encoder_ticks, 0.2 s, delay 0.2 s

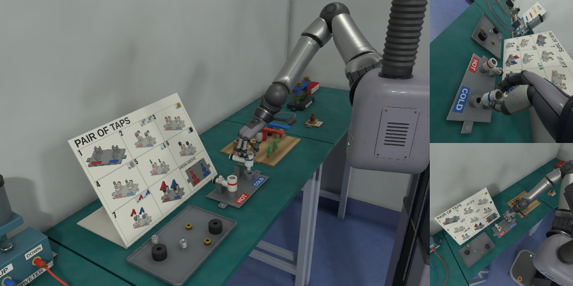R joints 153 52 -1 135 -130 -10 49, 392 -166 98, 5 -3 -100, 72 69 1, 20, tips 13 23 104, 21 55 106, 6 56 105, -8 36 47. Torso joints 767. Base. Camera 228 861 639, 23 -87 -43, -97 -25 -3
3792,2639,2037,3582,570,1931,2605,20,13,23,104,21,55,106,6,56,105,-8,36,47,767,0,0,2048

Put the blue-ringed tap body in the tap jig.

3732,2706,2060,3565,532,1917,2587,5,15,41,98,18,44,102,5,46,101,-8,36,47,767,0,0,2048
